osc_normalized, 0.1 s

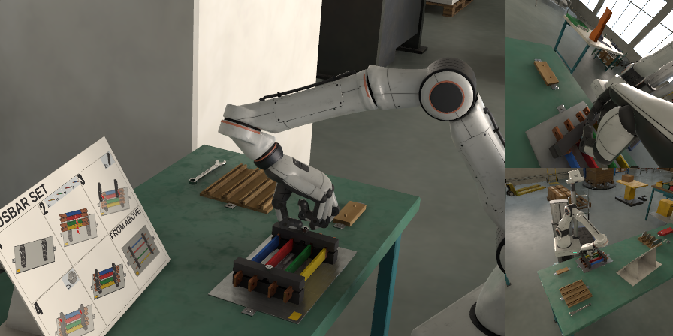R 475 186 922, -4 -3 -100, -70 -71 5, 2, tips 24 49 154, 25 84 156, 9 61 99, -14 58 85, -31 56 77. Base. Camera -545 1387 1772, 64 -65 -41, -70 -72 4

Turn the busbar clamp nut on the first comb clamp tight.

[0.001, -0.006, 0.000, 0.011, 0.001, 0.352, 0.97, 0.000, 0.000, 0.000, 0.000, 0.000, 0.000, -0.001, 0.007, 0.004, 0.000, 0.000, 0.000, 0.000, 0.000, 0.000, 0.000, 0.000, 0.000]
